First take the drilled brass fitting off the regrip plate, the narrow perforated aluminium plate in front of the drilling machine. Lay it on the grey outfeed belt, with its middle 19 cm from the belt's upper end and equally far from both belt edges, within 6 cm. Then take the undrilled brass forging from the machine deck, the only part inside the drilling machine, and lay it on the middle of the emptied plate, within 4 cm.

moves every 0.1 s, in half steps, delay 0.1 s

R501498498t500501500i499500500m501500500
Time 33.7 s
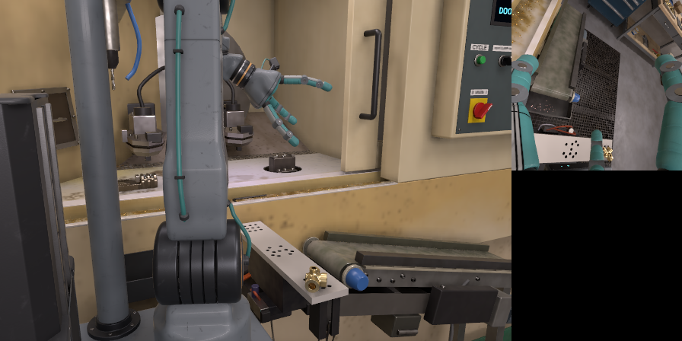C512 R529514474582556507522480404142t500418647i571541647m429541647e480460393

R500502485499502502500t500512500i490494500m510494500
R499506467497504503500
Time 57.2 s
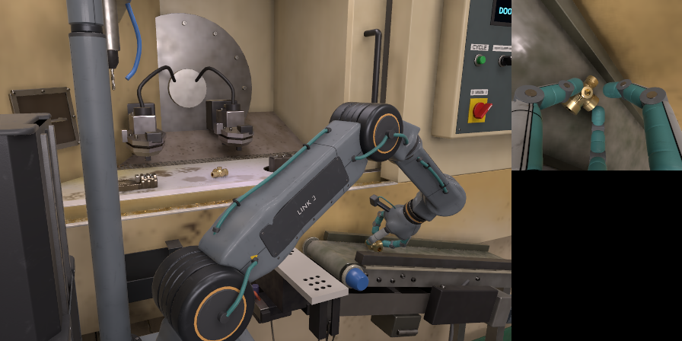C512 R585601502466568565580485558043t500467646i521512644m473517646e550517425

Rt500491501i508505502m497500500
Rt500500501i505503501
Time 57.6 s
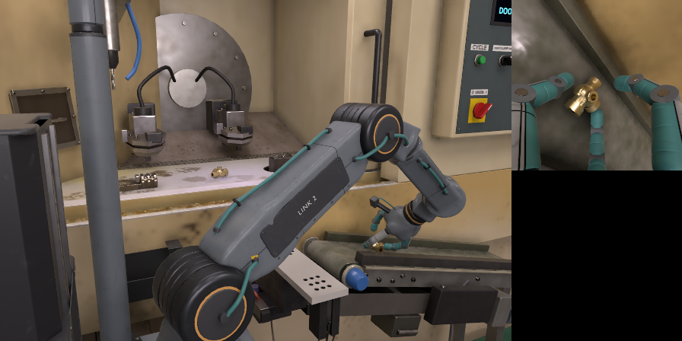C512 R585601502466568565580485558057t500461647i530517646m469518647e550517425

R504442486
R493412480501500498500
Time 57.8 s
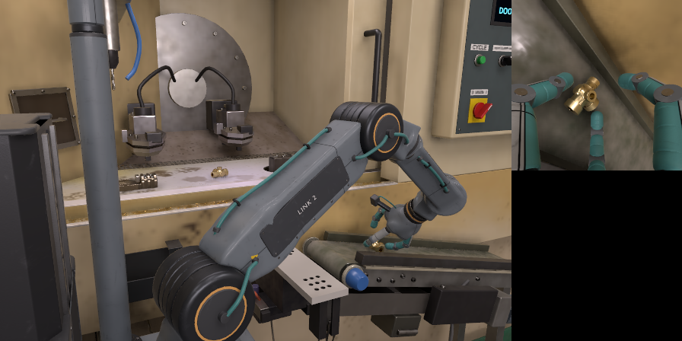C512 R586597501466568565580484558064t500459647i534520647m466520647e549515424

R480394476501498498500m499500500
R462384476500494496500
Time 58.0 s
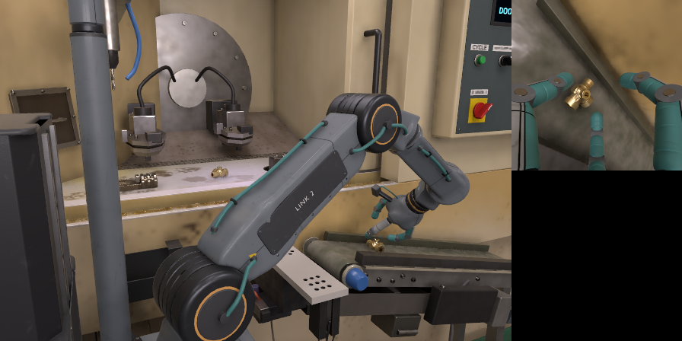C512 R584588500467568565580484558064t500459647i534520647m465520647e546510421

R449382477500488496500
R439382479500486494500
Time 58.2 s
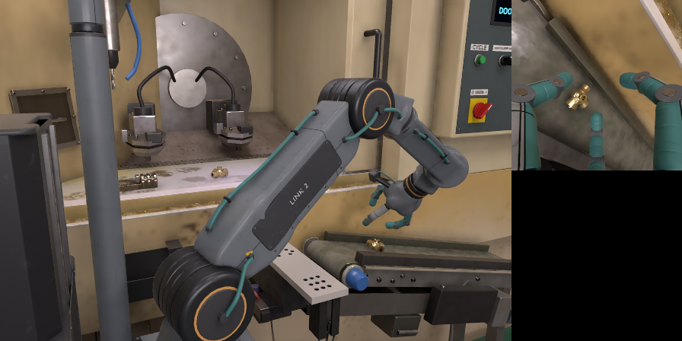C512 R580578498466569564578482560064t500459647i535520647m465520647e541503418

R437384480500486494500
R431386484502486494500
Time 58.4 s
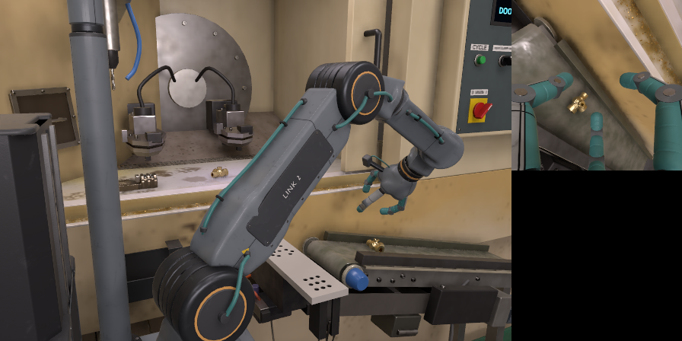C512 R575568496465569563575480563065t500459647i535520647m465520647e535497416

R424390490502484496500
R413400501500484496500
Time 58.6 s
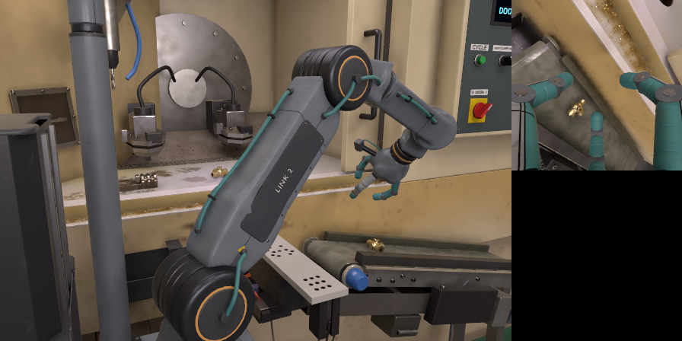C512 R568558495464570562572479566065t500459647i535520647m465520647e529492413

R405410510500484494500
R395426523502486494500
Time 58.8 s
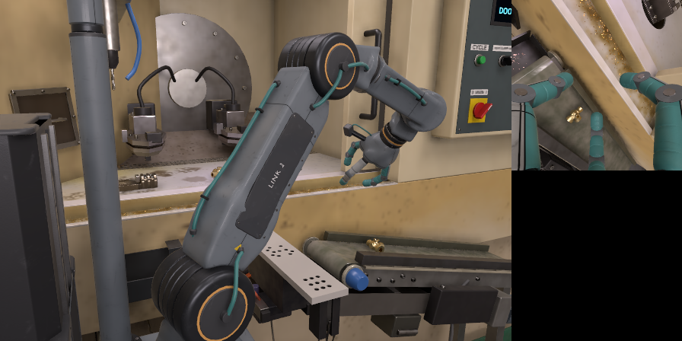C512 R560550496462571560568478569065t500459647i535520647m465520647e523488412

R390442534502486494500
R388460546502486494500
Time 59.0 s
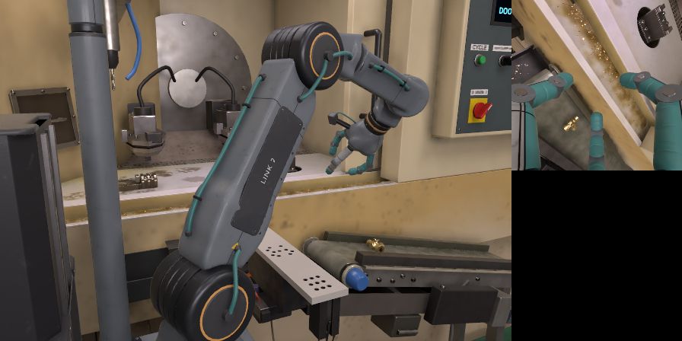C512 R551544499461571559565476572065t500459647i535520647m465520647e517485411

R384474554502486494500
R384484560502486494500
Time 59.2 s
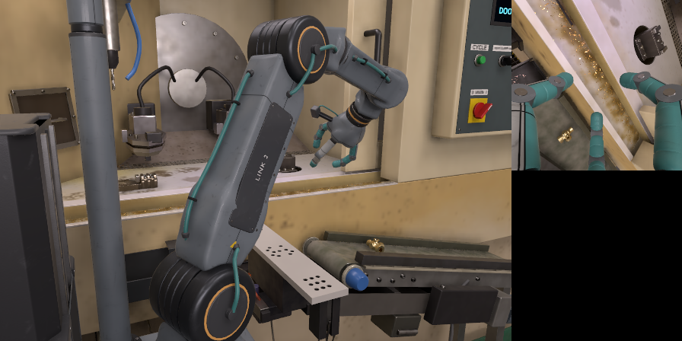C512 R540542504460571558562474574065t500459647i535520647m465520647e512483412

R383488562502484494500
R383490562502484494500
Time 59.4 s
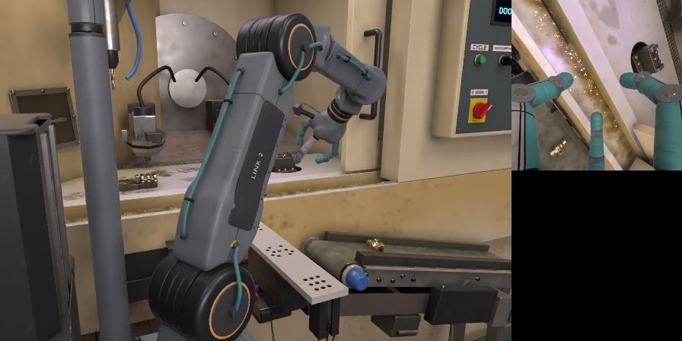C512 R530541510459572556558473577065t500459647i535520647m465520647e508483414

R384490560502486494500
R386490561502486494500
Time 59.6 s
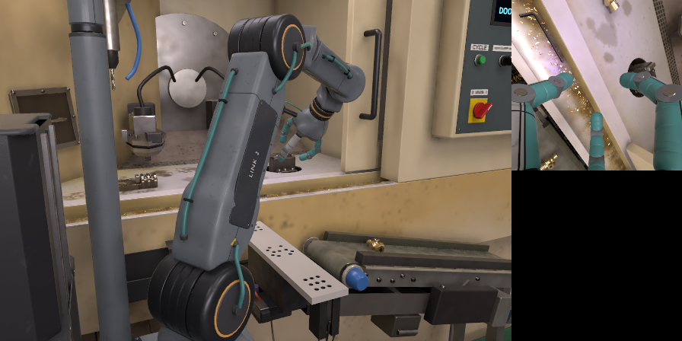C512 R520540515458573554553472580065t500459647i535520647m465520647e504482416

R386490561502486494500
R385492563502486494500
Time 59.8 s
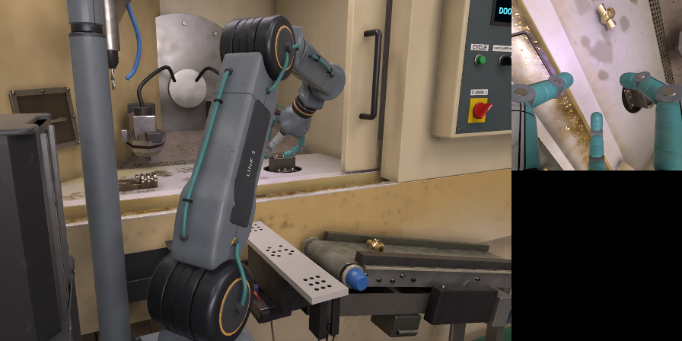C512 R510540521457573553549470582065t500459647i535520647m465520647e501483419

R383492562503486497500
R388500561503486497500
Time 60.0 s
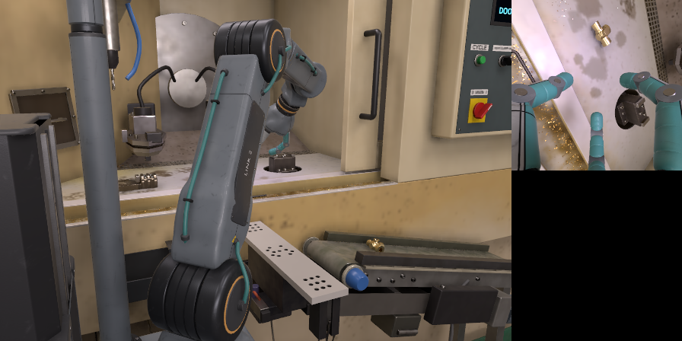C512 R499539527456574551545469584065t500459647i535520647m465520647e498484422

R393510559504486495500
R405524556504488495500
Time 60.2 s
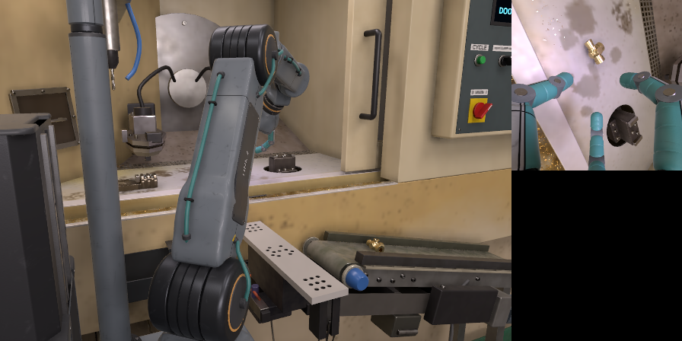C512 R490540533455574550541468585065t500459647i535520647m465520647e495486426

R419536549503490497500
R441542538503494499500
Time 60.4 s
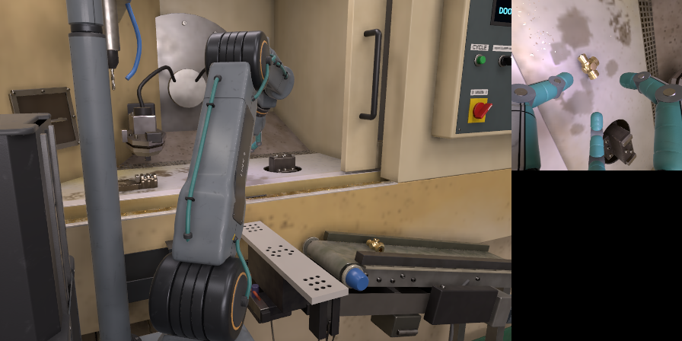C512 R482543538454574549538467586065t500459647i535520647m465520647e493488431

R461542527
R479528515
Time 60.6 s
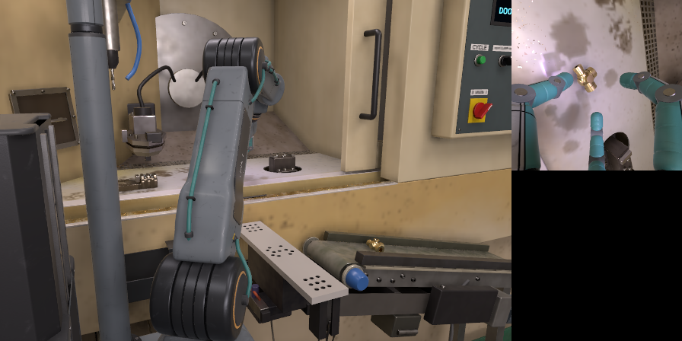C512 R478547541454574548536466587065t500459647i535520647m465520647e492489434

R491514505
hold
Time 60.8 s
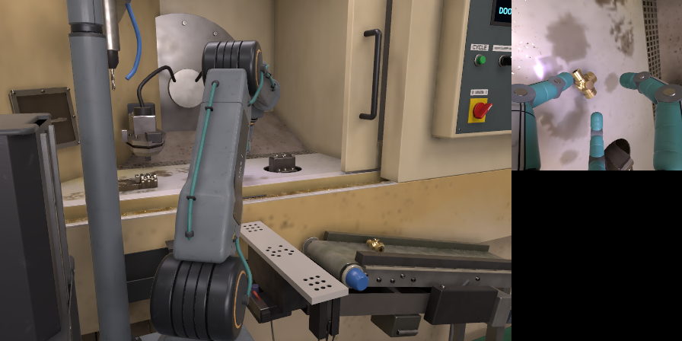C512 R476549542454574549537466587065t500459647i535520647m465520647e491490434

hold
hold
hold
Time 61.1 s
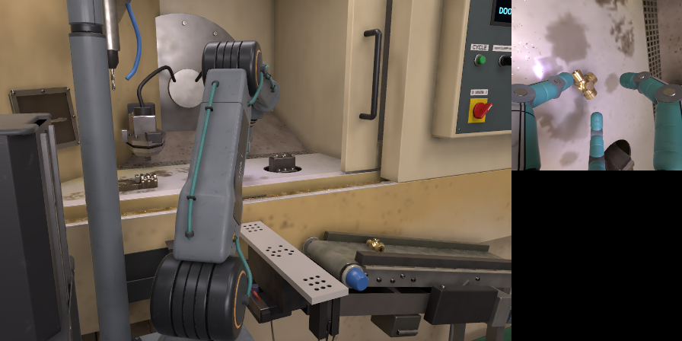C512 R476549542454574549537466587065t500459647i535520647m465520647e491490434

hold
R503498497
R503498497500498500500
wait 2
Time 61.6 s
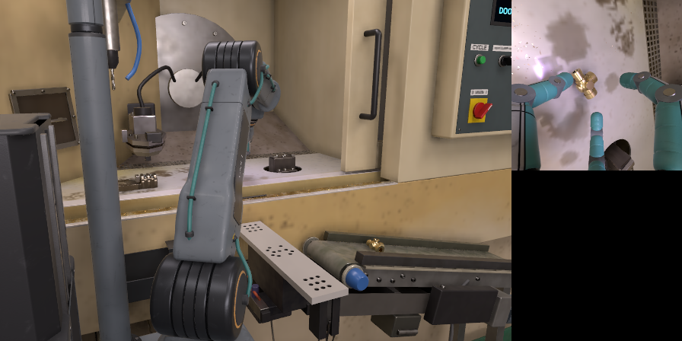C512 R477549541453574548536466587065t500459647i535520647m465520647e491490435

hold
R493512506500502500500t500492500i507504500m493504500
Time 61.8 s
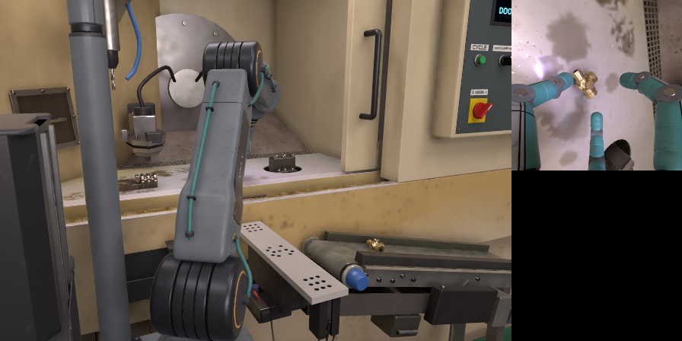C512 R477549541453574548536466587065t500459647i535520647m465520647e491490435

R486526514500504500500
R481538520
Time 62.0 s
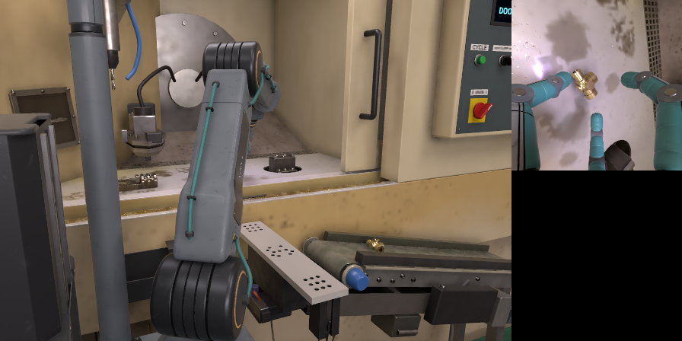C512 R476551543454574549537466587076t500453647i539523647m460523647e491491436

R478538521
R482534518
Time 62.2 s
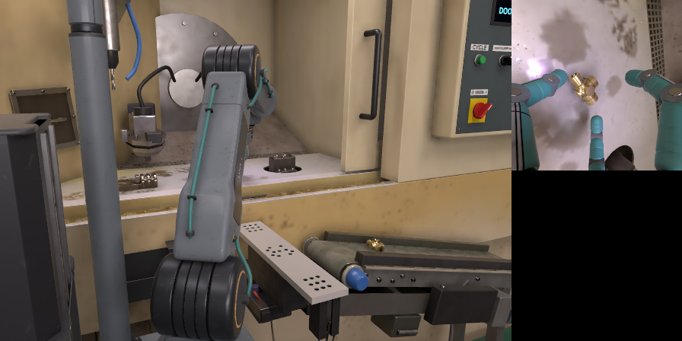C512 R474555545454574549537466586079t500452647i541524647m459524647e490492438

R486526514
R492516508
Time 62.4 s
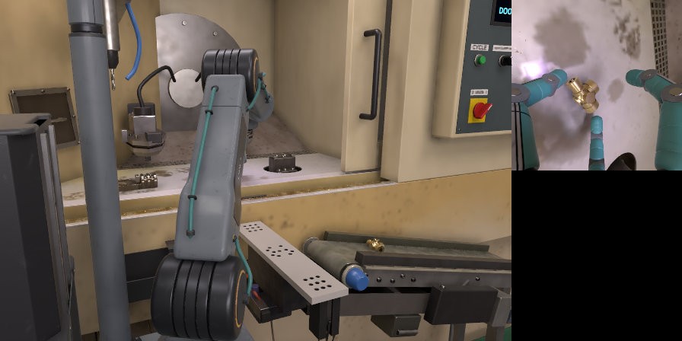C512 R472558546454574549537466586080t500452647i541524647m458524647e490493440

hold
hold
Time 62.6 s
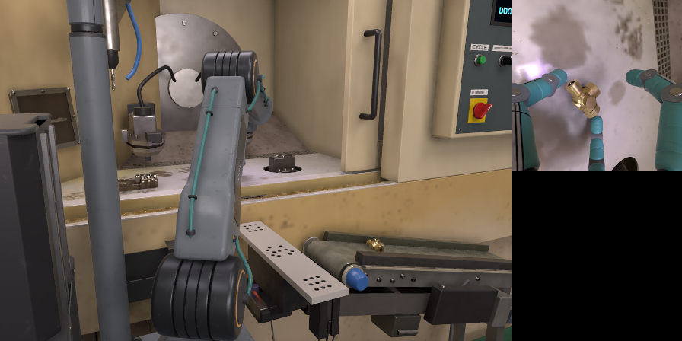C512 R472559547454574549537466586080t500452647i541524647m458524647e490494440

hold
Rt500506500i495497500m505497500
Rt500512500i490494500m510494500
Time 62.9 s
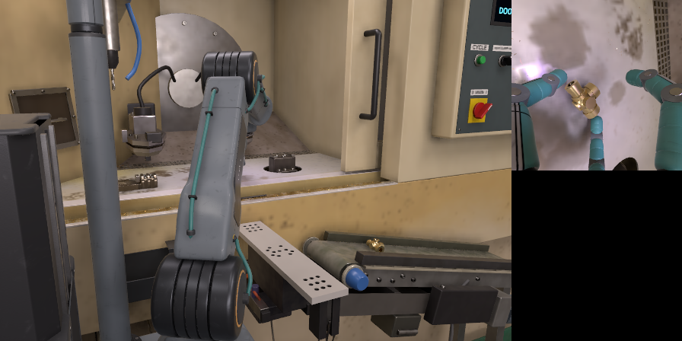C512 R472559547454574549537466586078t500453647i540523647m459524647e490494440

Rt500512500i490494500m510494500
Rt500511500i490494500m510494500
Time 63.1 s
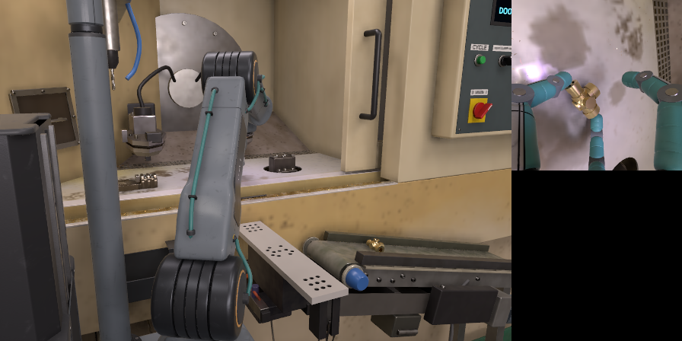C512 R472559547454574549537466586062t500461647i533519647m466520647e490494440

Rt500508498i491495498m509495498
Rt500519493i479488491m524485490
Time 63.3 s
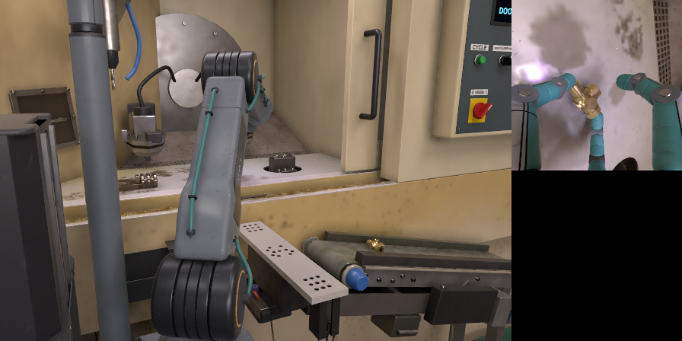C512 R472559547454574549537466586056t500463647i528516646m467521647e490494440

Rt500529487i469482482m536477480
Rt500527488i476486485m533475481
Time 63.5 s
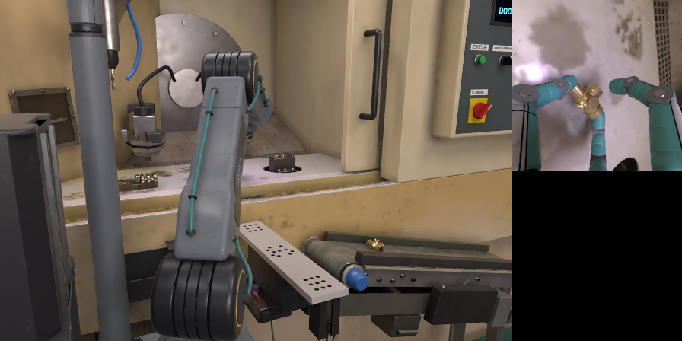C512 R472559547454574549537466586039t500466646i511506638m475524645e490494440

R502494496t500530488i487492493m528469482
R502476496t500526490i496499501m521469486
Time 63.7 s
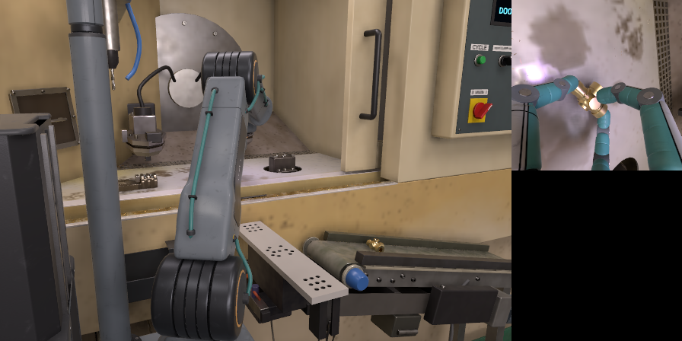C512 R472559547454574549537466586035t500466646i508504636m477525645e490494440

R502456494t500524492i499501502m517469488
R506436485t500521493i500502502m514470490
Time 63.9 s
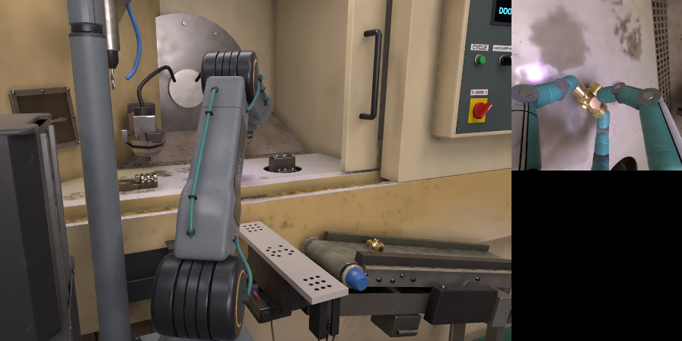C512 R472556547454574549537466586036t500466646i509505638m475524646e490493439

R509428473t500519494i502503502m512471491
R515436459t500517495i505505503m510473493
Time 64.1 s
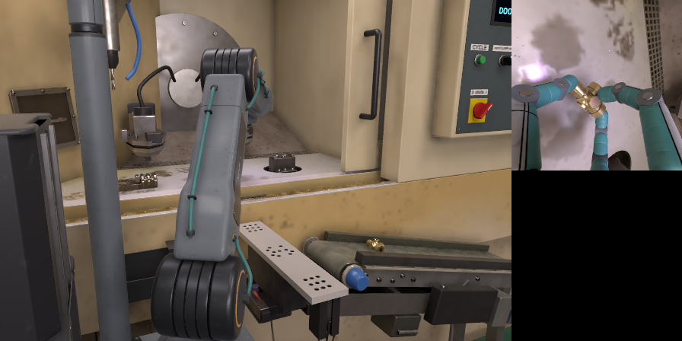C512 R473550545454574549537466586038t500465647i509506639m473523646e490491437

R520448452501500503500t500516495i505502502m509477493
R515470463t500516496i505501502m510479494
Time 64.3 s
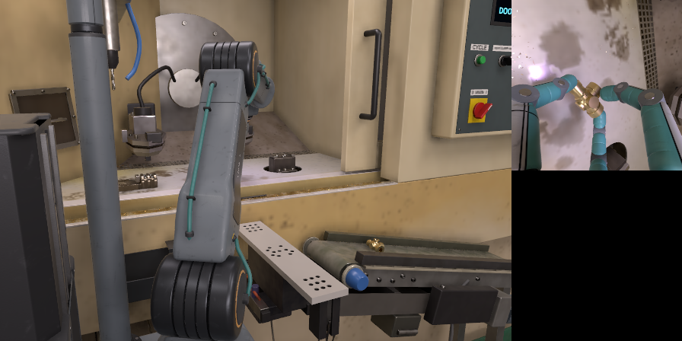C512 R474545541454574549538466586042t500464647i512509641m470520647e490489433

R508484480t500515496m512481494
Rt500518495i499499499m516480492
